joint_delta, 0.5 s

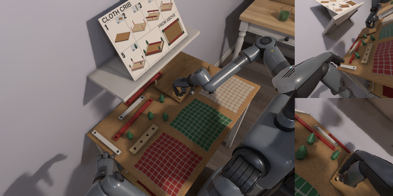R joints 75 65 -85 125 41 -63 83, 568 -76 74, 6 1 -100, 99 15 6, 2, tips 17 35 123, 24 51 125, 6 55 125, -14 43 56. L joints 8 43 41 106 80 -99 -35, 483 487 147, 20 -16 -97, -78 57 -26, 96, tips 17 13 122, 29 -106 123, 6 -107 125, -18 -107 121. Torso joints 554. Base. Camera 65 584 1058, 49 -41 -77, -72 -69 -9

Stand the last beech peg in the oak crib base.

R499498499499497500501499t501509497i500498499m500494498r500500500 B500500500
